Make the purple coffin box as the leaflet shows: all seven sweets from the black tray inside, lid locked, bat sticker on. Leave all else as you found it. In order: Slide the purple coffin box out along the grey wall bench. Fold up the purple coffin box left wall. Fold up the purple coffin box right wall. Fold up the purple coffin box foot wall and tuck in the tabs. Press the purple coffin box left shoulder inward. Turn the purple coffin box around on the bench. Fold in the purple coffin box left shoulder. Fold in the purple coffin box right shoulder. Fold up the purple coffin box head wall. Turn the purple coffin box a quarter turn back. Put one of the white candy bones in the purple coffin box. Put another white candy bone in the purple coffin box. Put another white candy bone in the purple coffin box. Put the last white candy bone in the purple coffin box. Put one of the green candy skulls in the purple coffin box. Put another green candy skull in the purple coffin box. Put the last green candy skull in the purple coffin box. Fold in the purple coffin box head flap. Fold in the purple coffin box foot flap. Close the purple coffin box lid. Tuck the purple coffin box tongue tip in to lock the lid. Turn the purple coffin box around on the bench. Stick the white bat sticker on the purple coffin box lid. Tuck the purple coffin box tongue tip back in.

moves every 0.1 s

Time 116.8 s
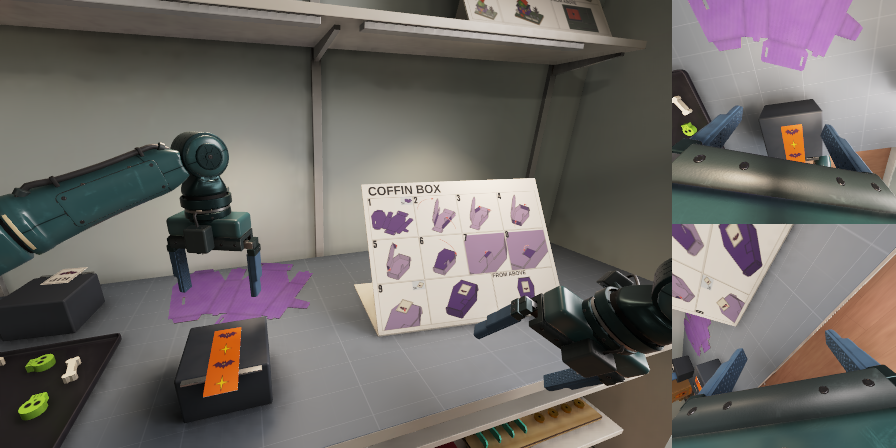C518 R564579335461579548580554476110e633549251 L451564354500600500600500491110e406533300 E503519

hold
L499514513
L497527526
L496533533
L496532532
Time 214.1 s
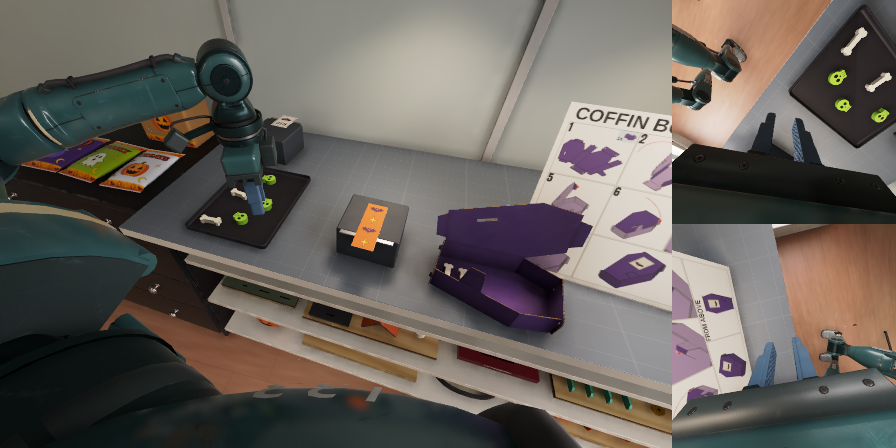C544 R632574289515598489469494405024e628531222 L462585349500600499489501599025e398541317 E531545

L448516527501521501500
L450520529501520500500
L450521530500519500500
L451523529500517501500
L458530525501510501500
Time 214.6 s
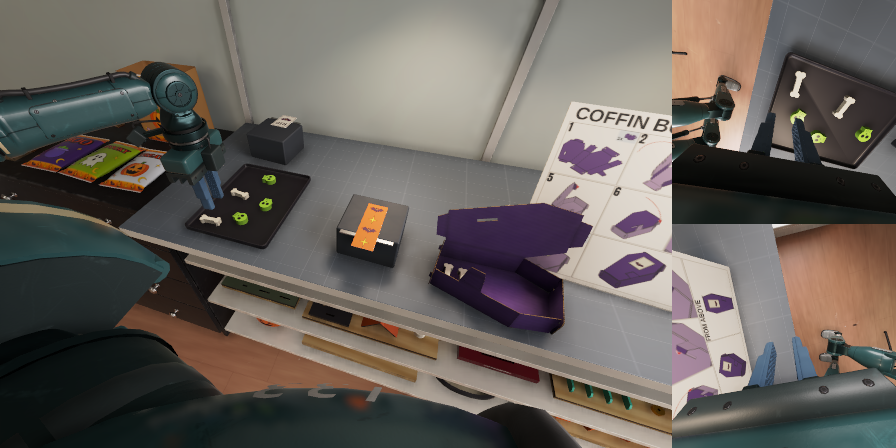C544 R632574289515598489469494405024e628531222 L435596364500600499522501597025e389538306 E531545

L468535520
L482524511
L495509504
hold
hold
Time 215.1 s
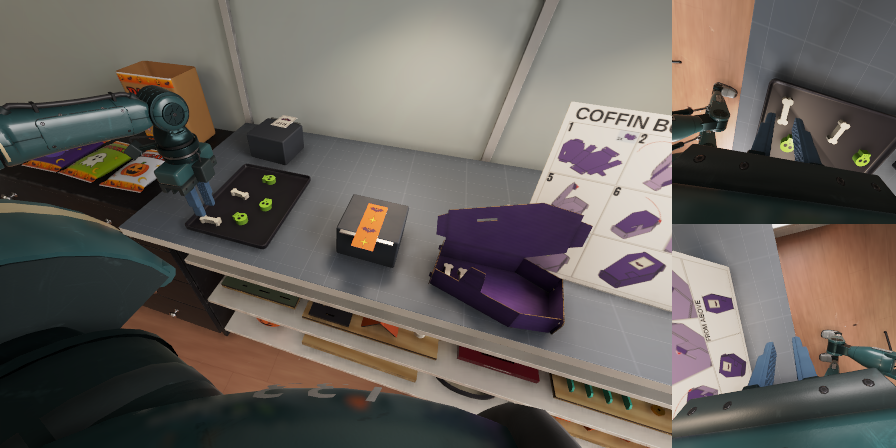C544 R632574289515598489469494405024e628531222 L429604368500600500523500597025e389538306 E531545

L500500500
hold
L500502500
L501512500
L501522500
L501523500
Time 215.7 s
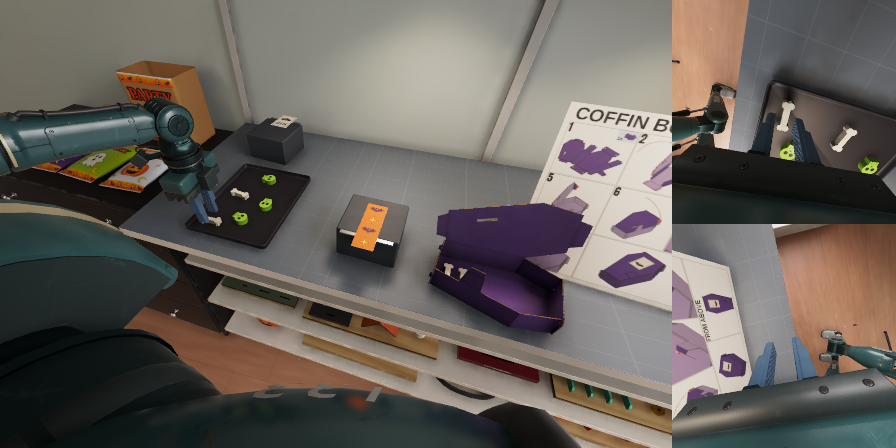C544 R632574289515598489469494405024e628531222 L429609368500600500523500597025e389538306 E531545

L501519500
L501511500
hold
hold
L499500500500501500493
hold
